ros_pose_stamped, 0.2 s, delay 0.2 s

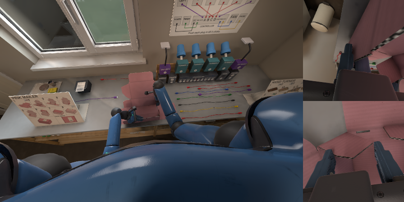R 513 -127 100, 2 0 -100, -100 -3 -2, 67. L 378 29 73, -7 -70 -71, 99 3 -13, 7. Base. Camera 91 -10 887, 48 -8 -88, -16 -99 0
right_pose: {position: {x: 0.5128, y: -0.1273, z: 0.0999}, orientation: {x: -0.719, y: 0.695, z: -0.006, w: 0.007}}
right_gripper: {position: 0.0666}
left_pose: {position: {x: 0.3778, y: 0.0289, z: 0.0729}, orientation: {x: 0.623, y: 0.682, z: -0.307, w: 0.228}}
left_gripper: {position: 0.0068}
base: {forward: 0.0000, left: 0.0000, turn_left: 0.000}

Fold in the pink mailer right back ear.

right_pose: {position: {x: 0.5018, y: -0.1316, z: 0.0978}, orientation: {x: -0.705, y: 0.709, z: 0.001, w: -0.001}}
right_gripper: {position: 0.0659}
left_pose: {position: {x: 0.3804, y: 0.0278, z: 0.0648}, orientation: {x: 0.617, y: 0.690, z: -0.303, w: 0.228}}
left_gripper: {position: 0.0000}
base: {forward: 0.0001, left: 0.0000, turn_left: 0.000}
